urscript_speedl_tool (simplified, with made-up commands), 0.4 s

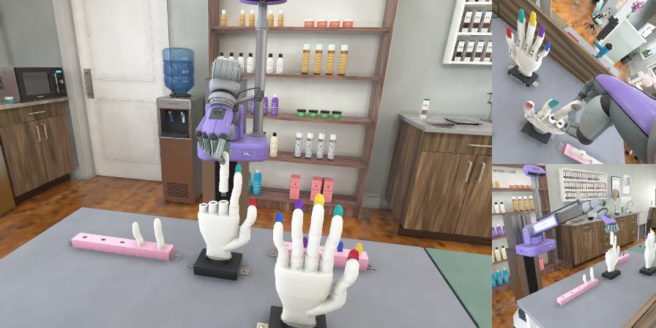R -48 223 656, 3 100 4, -20 4 -98, 0, tips 18 33 104, 18 62 105, 7 33 70, -8 29 64, -17 31 56. Base. Camera 1317, 1 32 95, 100 -3 0

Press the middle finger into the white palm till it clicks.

speedl(in_tool([-0.001, 0.002, 0.037, 0.00, 0.02, 0.00]), a=5)
rq_move(254)
set_thumb([0.000, 0.000, 0.000])
set_index([0.000, 0.000, 0.000])
set_middle([0.000, 0.000, 0.000])
set_ring([0.000, 0.000, 0.000])
set_little([0.000, 0.000, 0.000])
set_base([0.000, 0.000, 0.000])
